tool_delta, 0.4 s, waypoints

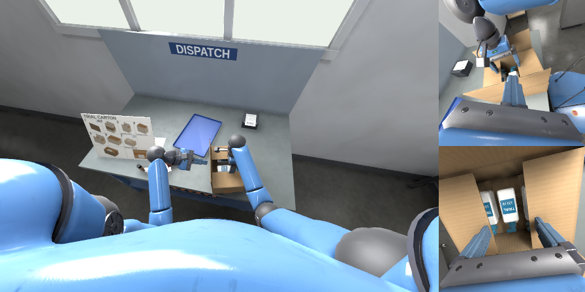R 66 771 369, -6 100 0, -6 -1 100, 94. L -75 652 318, 83 55 11, -19 46 -87, 0. Base. Camera 892, 0 84 54, 100 0 0

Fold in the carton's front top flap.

R500499502501500500500 L455501507513505435501 B500500500
